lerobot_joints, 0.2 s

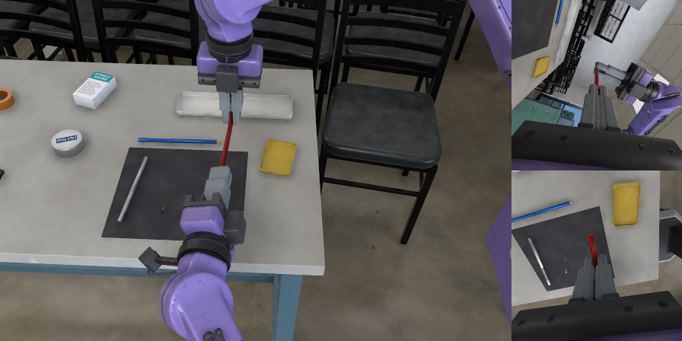R joints 149 38 22 92 -20 -86 -46, 528 -328 158, 0 1 -100, -100 0 0, 6. L joints 54 10 120 78 -44 -44 -136, 527 -191 150, 0 -100 0, 24 0 97, 2. Torso joints 704. Camera 434 296 693, 6 -68 -73, -100 -10 1
{"right_j1.pos": 149.3, "right_j2.pos": 38.0, "right_j3.pos": 21.7, "right_j4.pos": 91.9, "right_j5.pos": -20.2, "right_j6.pos": -85.9, "right_j7.pos": -45.9, "right_grip.pos": 7, "left_j1.pos": 54.4, "left_j2.pos": 10.1, "left_j3.pos": 120.4, "left_j4.pos": 78.0, "left_j5.pos": -43.8, "left_j6.pos": -43.5, "left_j7.pos": -135.8, "left_grip.pos": 2, "t1.pos": 704.5}

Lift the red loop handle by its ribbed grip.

{"right_j1.pos": 149.4, "right_j2.pos": 38.0, "right_j3.pos": 21.6, "right_j4.pos": 91.9, "right_j5.pos": -20.2, "right_j6.pos": -86.0, "right_j7.pos": -46.0, "right_grip.pos": 0, "left_j1.pos": 54.4, "left_j2.pos": 10.1, "left_j3.pos": 120.4, "left_j4.pos": 77.9, "left_j5.pos": -43.8, "left_j6.pos": -43.5, "left_j7.pos": -135.8, "left_grip.pos": 13, "t1.pos": 704.5}
